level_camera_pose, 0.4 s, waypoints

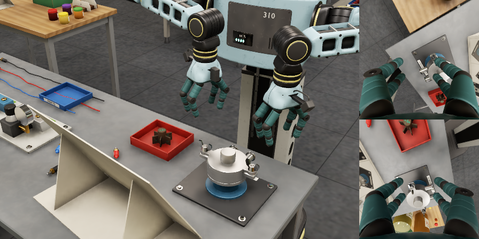R 58 556 971, 0 100 -1, 85 1 53, 59, tips 18 -38 131, 19 37 131, -19 38 131, -19 -38 131. L 228 556 838, -1 100 -1, -91 -1 -42, 60, tips 19 37 131, 19 -39 131, -19 -38 131, -19 38 131. Base. Camera 756, -1 52 85, 100 1 0
R514639493500600499585501553059t500500500i500500500m500500500r500500500 L557639460499600499409499458060t500500500i500500500m500500500r500500500 B500500500

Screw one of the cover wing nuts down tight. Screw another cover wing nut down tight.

R514631501500600500584500554060m500501500r500499500 L565632461500600500409500458060t499501500m500500499
